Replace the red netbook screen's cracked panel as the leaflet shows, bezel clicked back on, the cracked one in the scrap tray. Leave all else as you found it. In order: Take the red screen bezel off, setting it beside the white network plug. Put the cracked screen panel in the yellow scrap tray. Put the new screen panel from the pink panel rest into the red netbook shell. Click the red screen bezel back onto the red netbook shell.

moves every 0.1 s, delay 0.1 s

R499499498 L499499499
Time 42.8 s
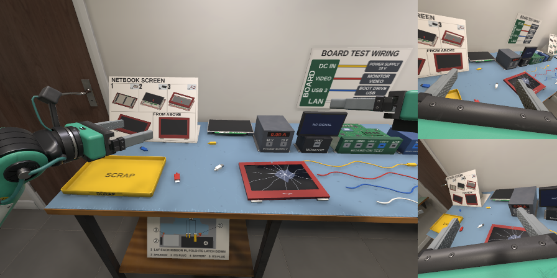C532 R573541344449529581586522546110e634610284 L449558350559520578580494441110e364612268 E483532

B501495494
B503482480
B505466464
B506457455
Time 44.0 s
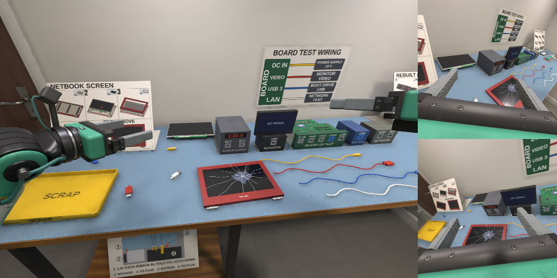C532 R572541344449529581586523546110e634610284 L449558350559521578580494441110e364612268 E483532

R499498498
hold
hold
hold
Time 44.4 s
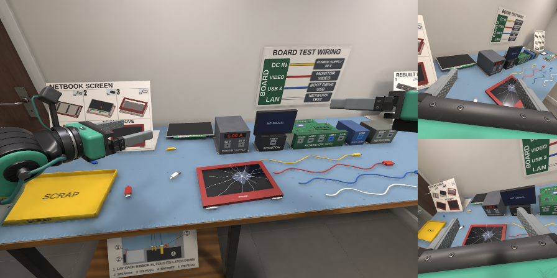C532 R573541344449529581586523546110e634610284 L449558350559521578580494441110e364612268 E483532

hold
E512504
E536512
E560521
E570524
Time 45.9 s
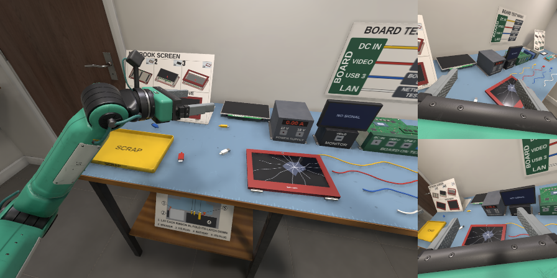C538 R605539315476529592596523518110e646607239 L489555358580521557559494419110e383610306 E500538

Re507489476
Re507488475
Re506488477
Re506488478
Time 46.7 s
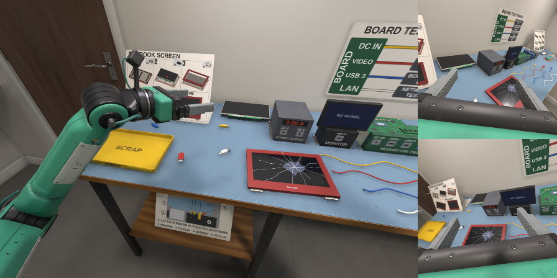C538 R605539316476529592596523518110e650598221 L489555358580521557559494419110e383610306 E500538

Re503488483
Re502487484
Re502490486
hold
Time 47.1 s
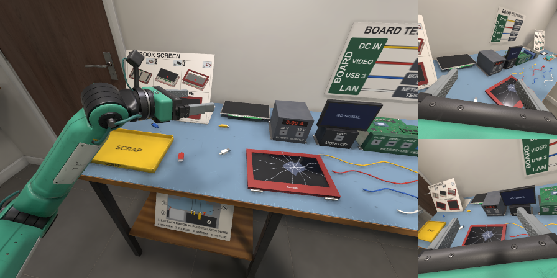C538 R605539316476529592596523518110e651593214 L489555358580521557559494419110e383610306 E500538

hold
hold
hold
R498501501500499499460 L501501499500499500460
R492514511497496496460 L511511501497495503460
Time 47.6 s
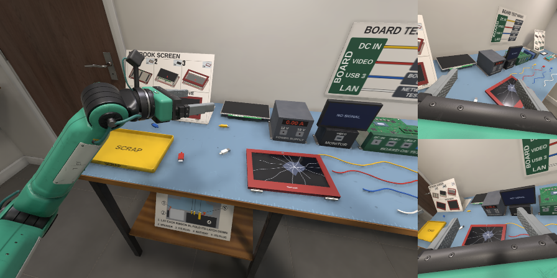C538 R605539316476529592596523518109e651593214 L489555358580521557559494419109e384610306 E500538

R485528523494492493460 L522522503493490505460
R482536529492490492460 L529526504491487506460
R482538529492490492460 L529528503491487506470
R480537528492490491461 L527527501491487507500
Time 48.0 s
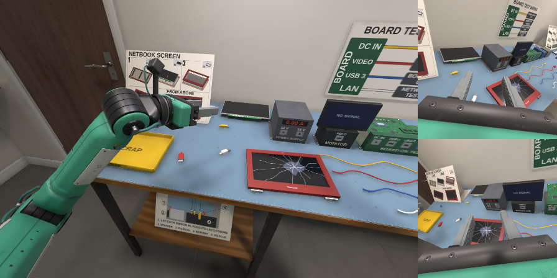C538 R599551325469540586595516527028e653586216 L498564359569532565570491429037e397611312 E500538

R479536526492490491500 L526527500491487507500
R477536524492490491500 L524527496491487507500
R474537522492490492500 L523528493491487506500
R471537519492490492500 L521527488491487506500e533495510
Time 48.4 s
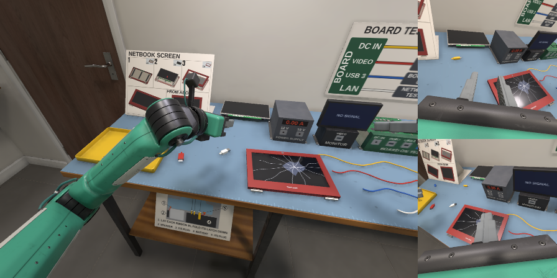C538 R591567337463554576592508539000e656572223 L509576359553547571583490445037e412611317 E500538

R469537516492489491500 L520528486491487507500e526484513
R467536512492489491500 L518527485491487507500e522474516
R466536510492490491500 L518527485491487507500e522471516
R464536506493490492500e492462541 L518527484491487506500e526473514
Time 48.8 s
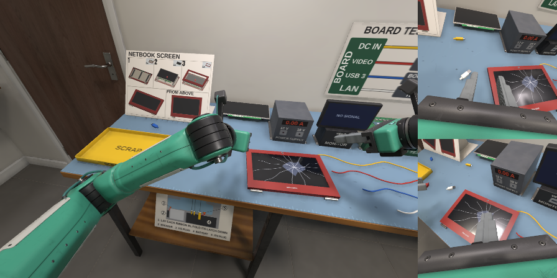C538 R578583343459567562585503552000e655554237 L518588354534561572593493463037e422602323 E500538

R463536503493490492500e488466544 L518527484491487506500e528473512
R462536501492490492500e484468548 L519527484491488507500e530473511
R466532501493491492500 L516524485491489506500e529476508
R477520499496494495500 L510515490494492504500e520486504
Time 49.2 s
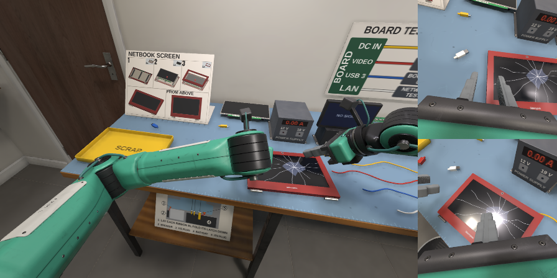C538 R563598345460578548577501564000e649541256 L526600347514572568598499481037e434591327 E500538

hold
R498499498
R499498499500500500500 L499499498
R499499500
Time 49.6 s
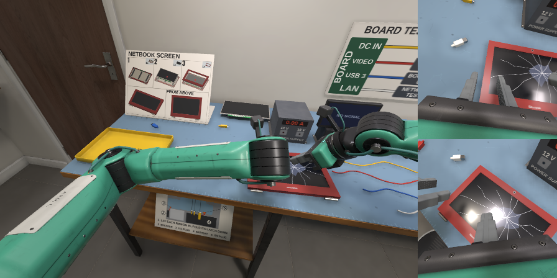C538 R559602345460580545575500566000e648539259 L528603345509574566599500486037e437590327 E500538

hold
hold
R499498498
L498498499
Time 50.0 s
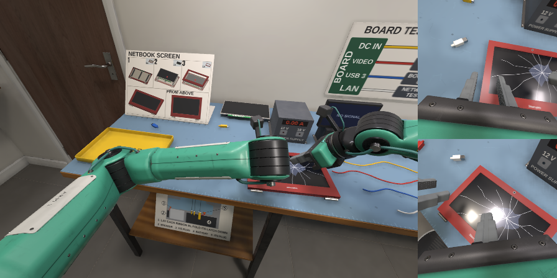C538 R560602345460580545575500566000e648539258 L528603345509574566599500486037e437590327 E500538

R499498498
hold
hold
hold
R493509506 L501507509e494490503
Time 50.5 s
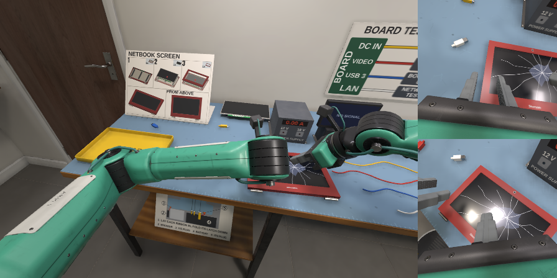C538 R560602345460580545575500566000e648539258 L528603345509574566599500486037e436590327 E500538

R488519512499500500500e485484525 L503515519500500499500e491480505
R487523514e483482529 L503518523e491479506
R490520511e484485524 L502516518499501499500e494482504
R493518505e487489518 L502512509e496487502
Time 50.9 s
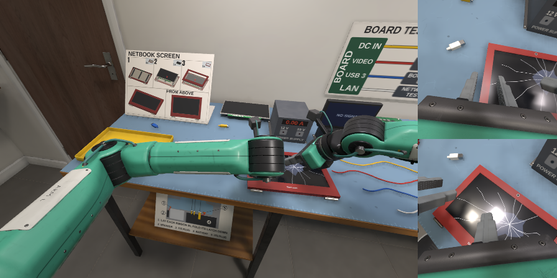C538 R556609350460581544575501566000e643533268 L530609352510575566599500486037e434582329 E500538

R496516502e491494514 L501510504e498492502
R498514501 L500509501
R499513500 L499508500
R500510498 L499505499
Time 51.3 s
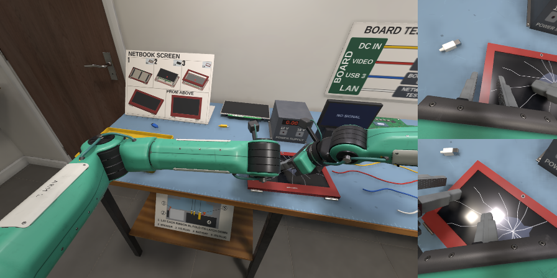C538 R554615352460580544575500567000e640532272 L530613355510575566599499485037e433580330 E500538

hold
hold
L499502500500500500464
hold
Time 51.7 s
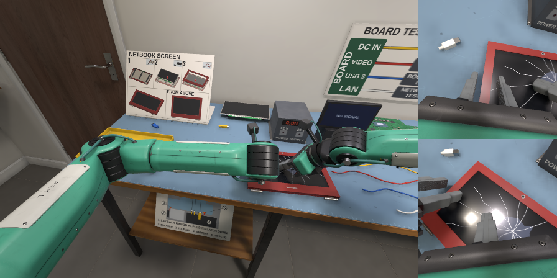C538 R555615352460579545575500566000e641532272 L531614355511575566599499485037e433581330 E500538

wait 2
L499501500
L499499500
L499496500
L499494500
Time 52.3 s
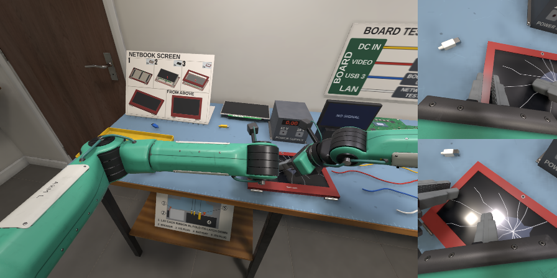C538 R555615352459579545575500566000e641532272 L531614355511574566599499485017e433581330 E500538

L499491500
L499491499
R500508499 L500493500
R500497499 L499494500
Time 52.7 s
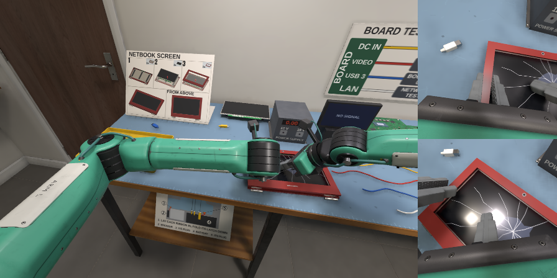C538 R555615352459579545575500566000e641532272 L531611355511575566599499485017e433579330 E500538

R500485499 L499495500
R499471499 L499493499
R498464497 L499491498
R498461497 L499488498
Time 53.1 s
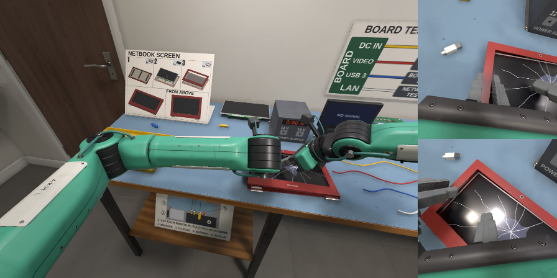C538 R555608351460580544575501566000e641528267 L530609355511575566599499485018e433578330 E500538

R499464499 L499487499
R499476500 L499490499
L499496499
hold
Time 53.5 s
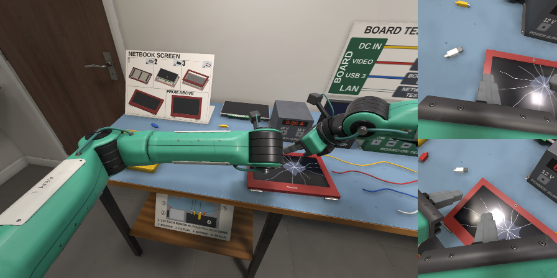C538 R555596351460580544575501566000e641526265 L530605355511575566599499485000e433576330 E500538

R499499499 L499499499500500500536
hold
hold
hold
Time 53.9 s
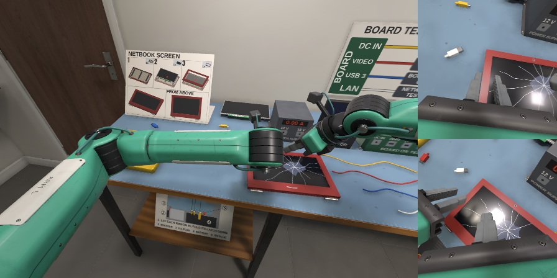C538 R555596351460581544575501566000e641526265 L530605354511575566599499485036e433576330 E500538

hold
L499506500
L500517500
L500522500
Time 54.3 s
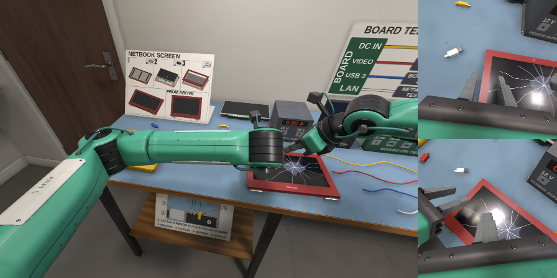C538 R555596351460581544575501566000e641526265 L530606355511575566599499485036e433578330 E500538

L500520500500500500500
L499512499
L499504499
hold
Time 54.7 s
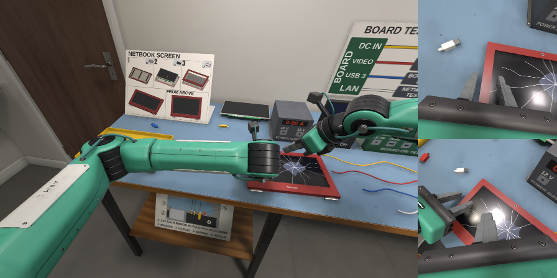C538 R555596351460581544575501566000e641526265 L531614355510575566599499485036e433581329 E500538

hold
L499499499500500500464
hold
hold
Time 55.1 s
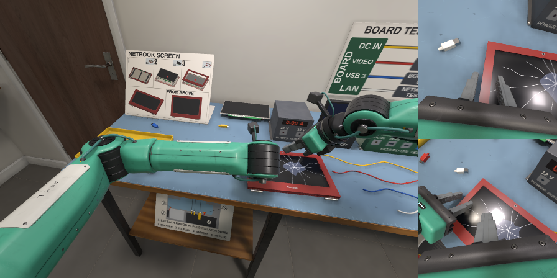C538 R555596351460581544575501566000e641526265 L531614355510575566599499485017e433581329 E500538

hold
L499497499
L499490499
L499481499
L499477499
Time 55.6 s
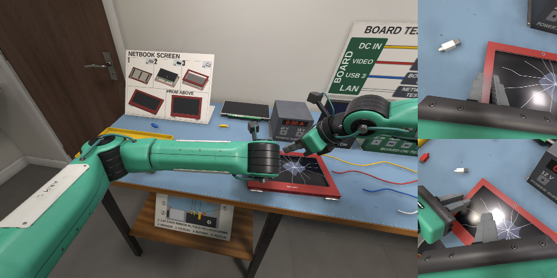C538 R555596351460581544575501566000e641526265 L530611355510575566599499485017e433579330 E500538

L499478499
L499487499
hold
L499499499
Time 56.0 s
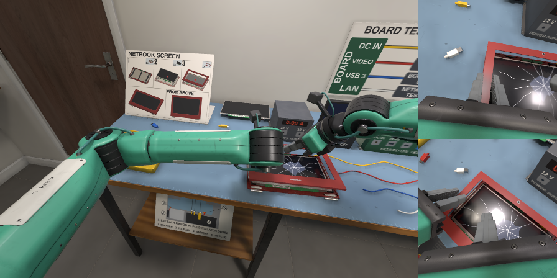C538 R555596351460581544575501566000e641526265 L530604355510575566599500485017e433576330 E500538

hold
L499499500500501500500
L496499506500508500500
L493499512500514500500
L490499514500518499500
L491500514500518499500
